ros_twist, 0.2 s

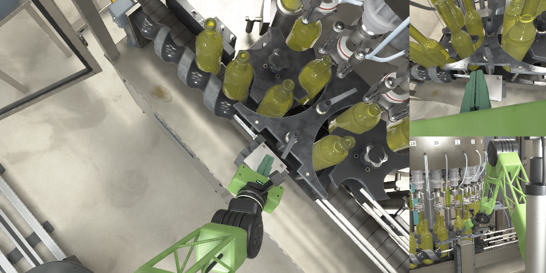R 999 -85 1125, 77 27 -57, 33 -94 -1, 0. Camera 792 -73 2061, 13 14 -98, 75 -66 0

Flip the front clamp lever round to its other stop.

twist: {linear: {x: 0.021, y: 0.000, z: -0.019}, angular: {x: 0.00, y: 0.00, z: 0.00}}
gripper: {position: 0.000}
